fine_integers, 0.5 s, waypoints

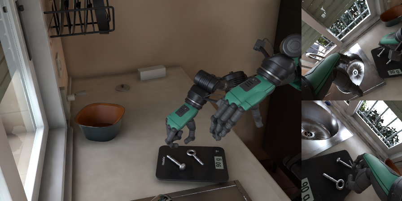R 666 10 963, -1 0 -100, 97 25 -1, 11, tips 18 28 107, 18 66 108, 6 44 74, -10 40 66, -22 39 59. L 585 205 1142, 0 0 -100, -100 0 0, 96, tips 15 12 123, 21 -106 124, 4 -106 125, -13 -107 122, -28 -104 102. Camera 902 776 1557, -16 -87 -47, -98 21 -5
66619,1016,96258,-19164,-24784,35,1131,1786,2844,10652,1784,6598,10824,630,4352,7373,-977,3984,6571,-2152,3920,5930,58463,20523,114178,22206,-22221,-30,9600,1512,1198,12309,2107,-10566,12423,399,-10620,12530,-1252,-10689,12155,-2808,-10443,10218

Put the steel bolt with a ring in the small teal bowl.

64611,632,95512,-19166,-24781,34,2562,1578,1800,10752,1584,7598,10824,631,4378,7340,-978,3986,6491,-2091,3898,5847,58465,20509,114176,22221,-22206,42,9600,1512,1198,12309,2107,-10566,12423,399,-10620,12529,-1252,-10689,12154,-2808,-10443,10218
